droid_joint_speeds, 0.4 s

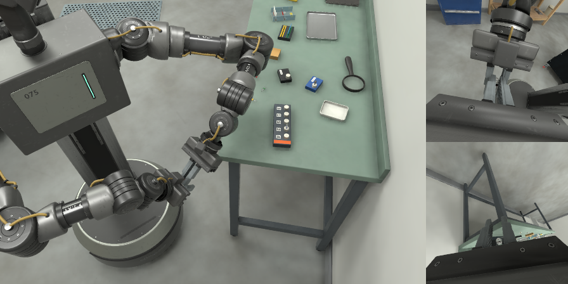R joints 80 -2 -87 86 -54 4 77, 441 190 866, -17 62 -76, -98 -18 8, 20. L joints 64 61 -65 124 -52 11 -106, 444 185 909, 9 -76 -64, -98 -18 8, 8. Torso joints 660. Camera 938 11 1811, -50 29 -81, 55 83 -5

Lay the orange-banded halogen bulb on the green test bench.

[0.00, 0.00, 0.00, 0.00, 0.00, 0.00, 0.00, 0.81, 0.03, 0.13, 0.05, 0.01, -0.02, 0.13, 0.00, 1.00, 0.000]
